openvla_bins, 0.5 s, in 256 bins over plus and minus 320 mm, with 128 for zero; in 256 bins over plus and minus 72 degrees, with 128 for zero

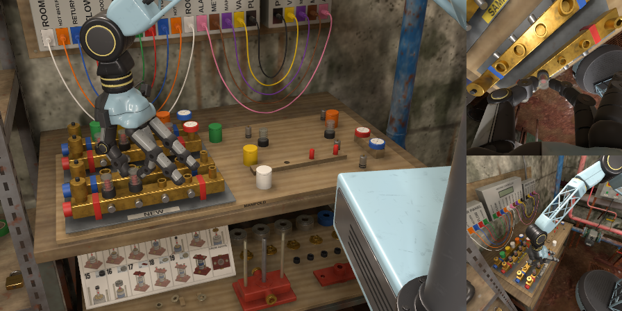R -206 26 1032, 7 88 47, 91 13 -39, 18, tips 0 -23 177, 30 125 156, 0 18 176, -30 126 156. Camera 630, -2 -88 -48

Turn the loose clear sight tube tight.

128 128 128 128 147 139 3 128 131 127 128 128 128 128 128 128 128 128 128
